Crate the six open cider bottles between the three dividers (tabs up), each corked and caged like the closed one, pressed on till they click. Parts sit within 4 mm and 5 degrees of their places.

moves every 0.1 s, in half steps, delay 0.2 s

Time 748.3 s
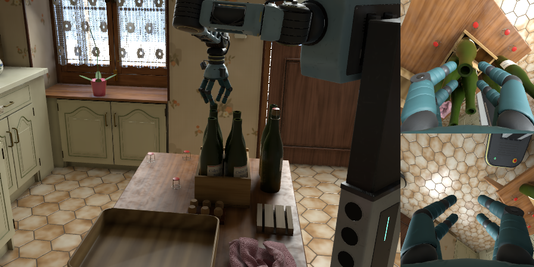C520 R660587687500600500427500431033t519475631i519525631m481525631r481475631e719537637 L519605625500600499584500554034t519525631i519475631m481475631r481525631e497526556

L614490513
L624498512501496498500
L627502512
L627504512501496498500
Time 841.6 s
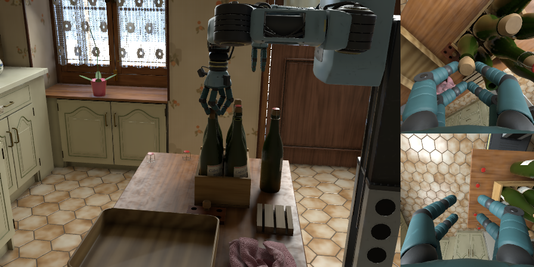C520 R564587681500600500492500400033t519475631i519525631m481525631r481475631e640538683 L518603580499600498576502565021t519517630i519481631m481494626r481506626e523529507

L501510498
L502520497
L502522497
L502518497t500492497i500515494m500503498r500497498
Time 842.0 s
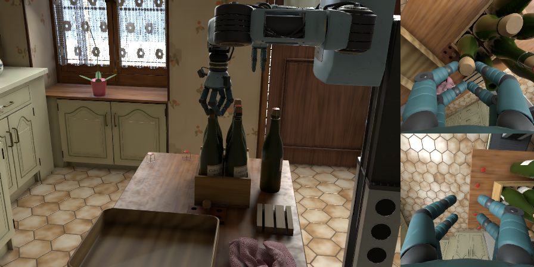C520 R564587681500600500492500400033t519475631i519525631m481525631r481475631e640538683 L518605580499600498576502565021t519517630i519481631m481494626r481506626e523530507

Lt500497499i500505498m500501499r500499499
Lt500501500i500499500m500499500r500501500
L501500498t500503500i500497500m500497500r500503500
Lt500505500i500496500m500495501r500505501
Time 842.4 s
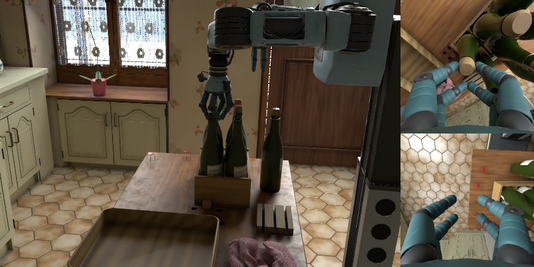C520 R564587681500600500492500400033t519475631i519525631m481525631r481475631e640538683 L518608580499600498576502565022t519518630i519480631m481493626r481507626e523531508

Lt500509500i500492500m500486503r500514503
Lt500506501i500495500m500485504r500515504
Li500498500m500487503r500513503
Lm500492502r500508502
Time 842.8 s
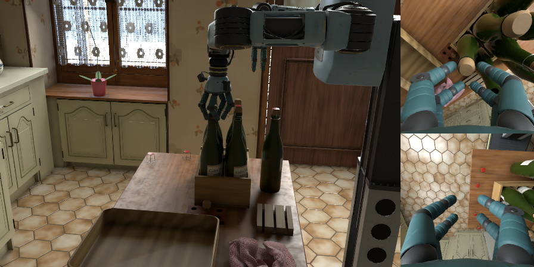C520 R564587681500600500492500400033t519475631i519525631m481525631r481475631e640538683 L518608580499600498576502565035t519525630i519474631m481485628r481516628e523531508

Lm500495501
Lr500503501
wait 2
L502476497
L502452494
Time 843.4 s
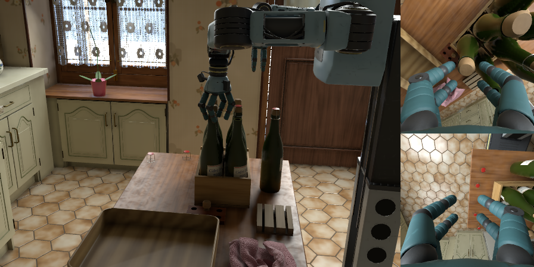C520 R564587681500600500492500400033t519475631i519525631m481525631r481475631e640538683 L518608580499600498576502565038t519527631i519473631m481474631r481526631e523531508

L498442482500502500500
L497450466
L491470440500504500500
L488494417501506498500e505490427
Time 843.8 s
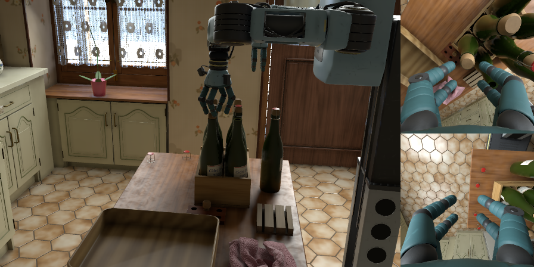C520 R564587681500600500492500400033t519475631i519525631m481525631r481475631e640538683 L517601579499600498577502564038t519527631i519473631m481474631r481527631e523528506

L485524411501506498500e508500427
L488550417501506498500
L490578434500506500500
L493602448500508500500
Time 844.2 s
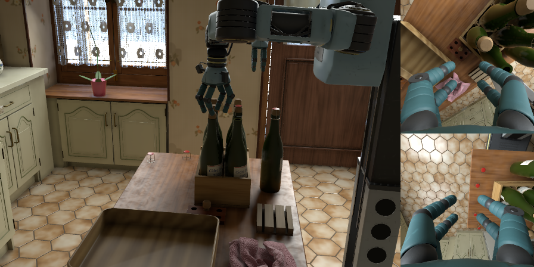C520 R564587681500600500492500400033t519475631i519525631m481525631r481475631e640538683 L515599567499600499578502562038t519527631i519473631m481474631r481527631e524526493

L495620462500508500500
L497628470500508500500
L498630479500508500500
L500632486502508501500
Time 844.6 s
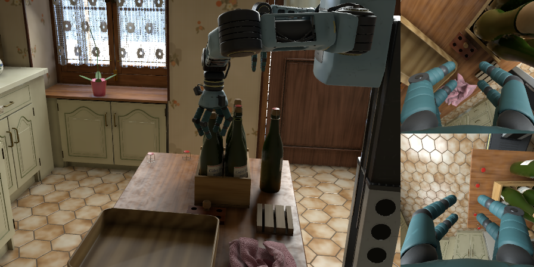C520 R564587681500600500492500400033t519475631i519525631m481525631r481475631e640539683 L513616557500600499581501558038t519527631i519473631m481474631r481527631e525533487

L500632493502508501500
L501632496502508501500
L501628498502508501500
L503618500502506501500
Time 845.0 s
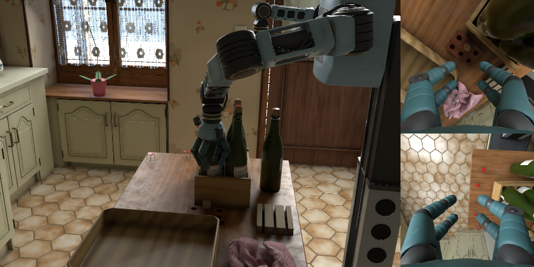C520 R564587681500600500492500400033t519475631i519525631m481525631r481475631e640539683 L513640555500600499584500554038t519527631i519473631m481474631r481527631e526545491

L503596500503506502500
L503572500
L501540498
L501516498
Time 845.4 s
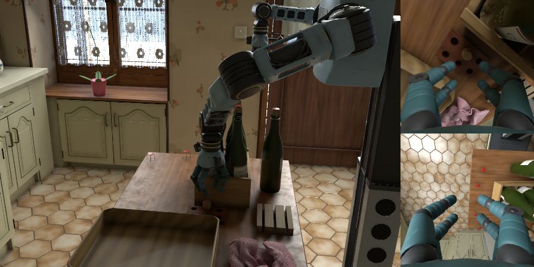C520 R564587681500600500492500400033t519475631i519525631m481525631r481475631e640539683 L513662554501600499586500551038t519527631i519473631m481474631r481527631e529558497

hold
hold
L500516500500502500500
L500532500
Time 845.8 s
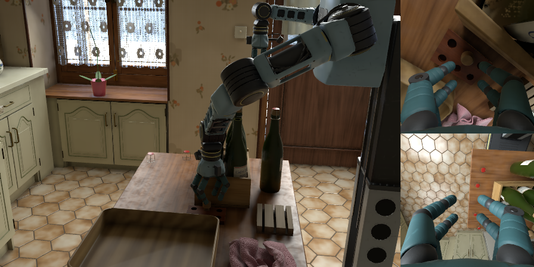C520 R564587681500600500492500400033t519475631i519525631m481525631r481475631e640539683 L513667554500600500587500550038t519527631i519473631m481474631r481527631e530561499

L500540500
L501536498
L501528498
L502520497
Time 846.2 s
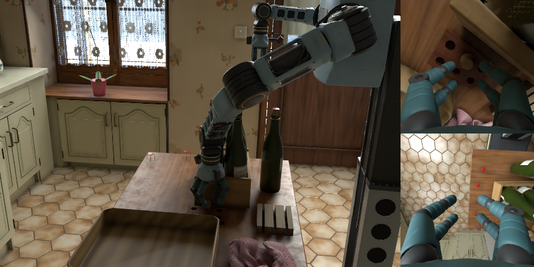C520 R564587681500600500492500400033t519475631i519525631m481525631r481475631e640539683 L513671555500600500587500549038t519527631i519473631m481474631r481527631e531564502

L501512498
hold
L503500500
Lt500495500i500505500m500505500r500495500
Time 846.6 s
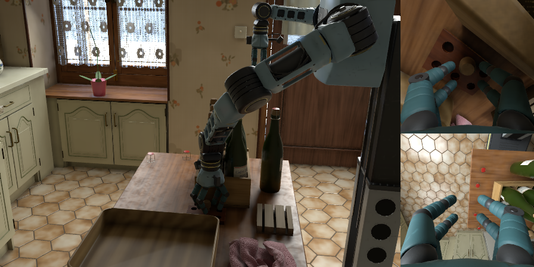C520 R564587681500600500492500400033t519475631i519525631m481525631r481475631e640539683 L513676555500600500587500549038t519527631i519473631m481474631r481527631e533567504

Li500510500
Lt500495500i500505500r500495500
Lt500495500i500505500m500504500r500495500
Lt500495500i500503500m500504500r500495500
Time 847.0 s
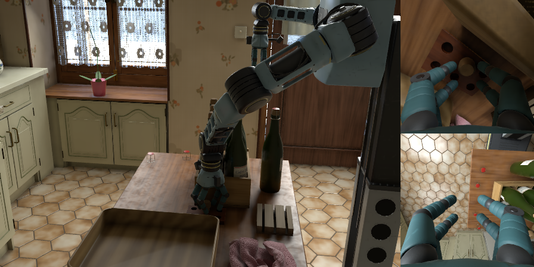C520 R564587681500600500492500400033t519475631i519525631m481525631r481475631e640539683 L513676555500600500587500549030t519523631i519477631m481477631r481524631e533567504

Lt500499500i500501500m500502500r500498500
Lt500487495i500521492m500519493r500480492
Lt500476488i500537479m500534481r500465480
Lt500474486i500538476m500533479r500467478
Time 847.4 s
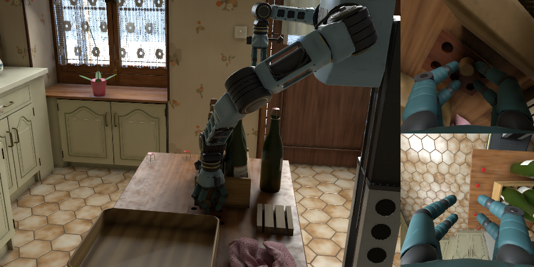C520 R564587681500600500492500400033t519475631i519525631m481525631r481475631e640538683 L513676555500600500587500549024t519519631i519479631m481481631r481519631e533567504

Lt500480490i500532482m500517490r500484490
Lt500484493i500528486m500512494r500489494
Lt500486494i500526488m500510495r500491495
Lt500486495i500524489m500509496r500492496
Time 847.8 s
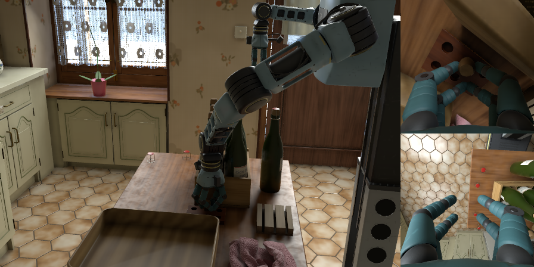C520 R564587681500600500492500400033t519475631i519525631m481525631r481475631e640539683 L513676555500600500587500549020t519518630i519481631m481494626r481505626e533567504

Lt500486495m500508496
L501496498
L501474498t500486495r500492496
L501448496i500523489m500508496e481462482
L501416496500498500500
L502392497
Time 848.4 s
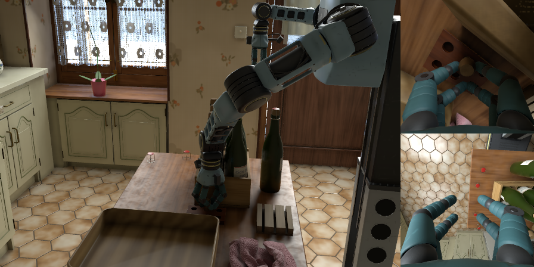C520 R564587681500600500492500400033t519475631i519525631m481525631r481475631e640539683 L513673555500600500587500549020t519518630i519482631m481494626r481505626e533566503

L501376498
L501368498
L503366500498498499500t500487495i500522490m500507496r500493496
L504366501
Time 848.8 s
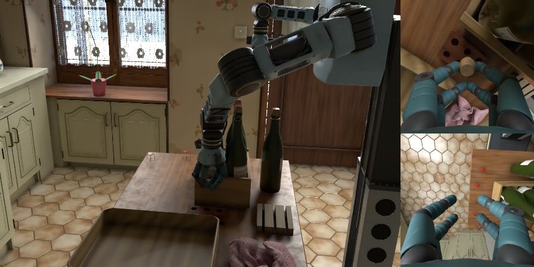C520 R564587681500600500492500400033t519475631i519525631m481525631r481475631e640538683 L513654555499600500587500550020t519518630i519482631m481494626r481505626e528555496

L509366504500496497500
L513366507e495428477
L520368514t500486495i500523489m500508496r500492496
L528372520498498499500
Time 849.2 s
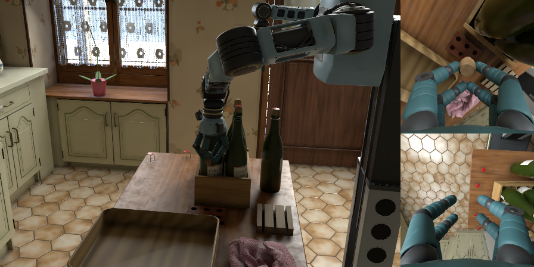C520 R564587681500600500492500400033t519475631i519525631m481525631r481475631e640538683 L514627556500600501586500552020t519518630i519482631m481494626r481505626e525538487

L538382530
L549396538498498499500
L563420550
L573440559
